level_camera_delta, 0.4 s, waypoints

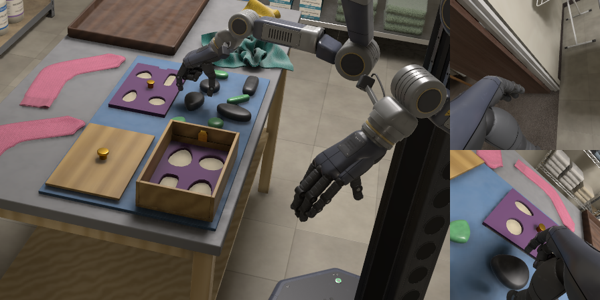R 1 970 1673, 0 100 0, -97 0 23, 44, tips 15 6 124, 15 87 125, 6 44 74, -10 40 66, -21 39 60. L 238 741 939, 0 100 0, 93 0 37, 96, tips 15 12 123, 21 -106 124, 4 -106 125, -13 -107 122, -28 -104 102. Base. Camera 1025, 5 57 82, 100 -8 0

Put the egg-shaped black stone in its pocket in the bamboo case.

R500525500500500500472t500514500i500489500m500500500r500500499l500500500 L500500500500500500500
